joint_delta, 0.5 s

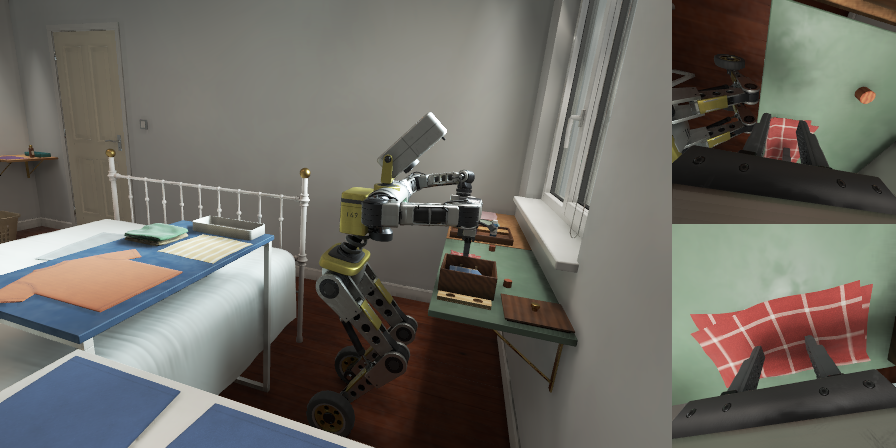R joints 93 -11 -94 77 -87 87 -92, 368 141 796, 0 -1 -100, -1 -100 1, 57. L joints 123 88 -107 119 -71 97 -57, 328 345 885, 0 -20 -98, 100 -1 1, 37. Torso joints 255. Base. Camera 315 -1432 1287, -30 92 -26, 94 33 6

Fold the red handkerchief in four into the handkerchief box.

R477497479495482478500500
